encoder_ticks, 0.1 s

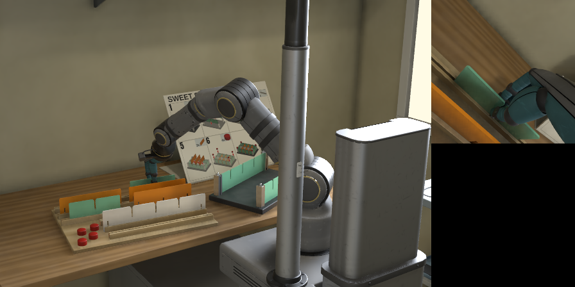R joints -39 39 -26 89 -3 22 33, 596 156 901, 0 0 -100, 99 -12 0, 0, tips 13 31 105, 18 44 106, 4 44 106. Torso joints 530. Base. Camera -1020 942 1597, 81 -50 -30, -53 -85 0
1601,2497,1749,3056,2015,2298,2420,0,13,31,105,18,44,106,4,44,106,530,0,0,2048

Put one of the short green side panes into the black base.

1601,2496,1749,3056,2015,2298,2419,0,14,42,101,17,35,103,4,40,104,530,0,0,2048
